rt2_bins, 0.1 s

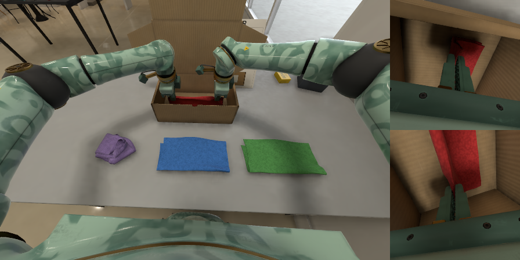R 623 -72 74, 21 1 -98, 98 0 21, 4. L 617 126 71, 21 -1 -98, 98 0 21, 4. Base. Head 3 56. Camera 173 4 476, 56 3 -83, 5 -100 0

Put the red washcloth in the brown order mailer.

0 121 128 125 128 131 128 255 121 128 125 128 131 128 255 128 128 128 128 128
